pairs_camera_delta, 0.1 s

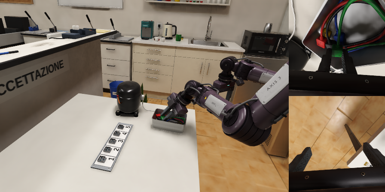R 396 34 982, -5 90 43, -88 17 -45, 110. L 98 103 922, -58 65 49, 27 72 -64, 21. Camera 537, 5 -90 -43

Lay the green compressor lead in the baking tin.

R: position x=+0 y=+0 z=+0 | L: position x=+3 y=+8 z=+1 rotation rx=-0.4 ry=-0.1 rz=-0.8 grip=+11
